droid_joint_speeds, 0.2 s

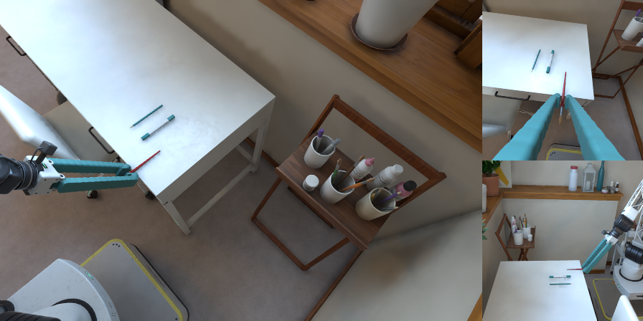R joints -37 -8 145 -47 25 -103, 535 201 15, 51 0 -86, 0 -100 0, 17. Torso joints 146. Camera 536 -279 873, 33 27 -91, 70 -71 5

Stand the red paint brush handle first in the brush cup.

[0.00, 0.00, 0.00, 0.00, 0.00, 0.00, 1.00, 0.000]
